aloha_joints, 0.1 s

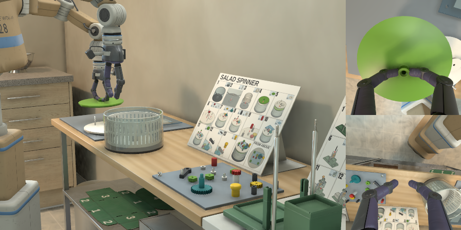R joints 105 1 -116 62 -73 25 24, 469 -129 251, -1 0 -100, -60 80 1, 22, tips 0 -19 146, 0 19 146. L joints 86 76 -115 96 -61 -5 -112, 287 519 105, 0 1 -100, 75 -66 -1, 17, tips 0 18 129, 0 -16 130. Torso joints 637. Base. Camera 758 -1626 500, -7 98 -21, 100 7 -1
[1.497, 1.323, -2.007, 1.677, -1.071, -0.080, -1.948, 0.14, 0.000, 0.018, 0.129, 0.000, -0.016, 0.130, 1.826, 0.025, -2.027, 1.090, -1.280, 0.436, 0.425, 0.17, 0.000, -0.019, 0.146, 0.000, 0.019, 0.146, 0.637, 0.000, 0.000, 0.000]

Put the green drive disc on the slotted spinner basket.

[1.561, 1.154, -1.993, 1.698, -1.147, -0.067, -1.920, 0.02, 0.000, 0.010, 0.125, 0.000, -0.002, 0.122, 1.825, 0.026, -2.025, 1.094, -1.279, 0.432, 0.428, 0.18, 0.000, -0.020, 0.146, 0.000, 0.019, 0.146, 0.638, 0.000, 0.000, 0.000]
